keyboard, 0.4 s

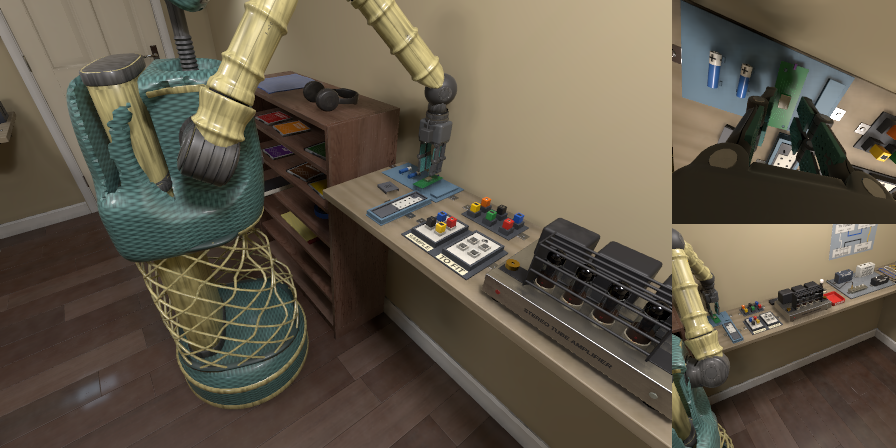R 284 483 990, 0 100 0, 63 0 -78, 30. Base. Camera 548, -1 58 82, 100 2 0

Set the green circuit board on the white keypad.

> d1 w1
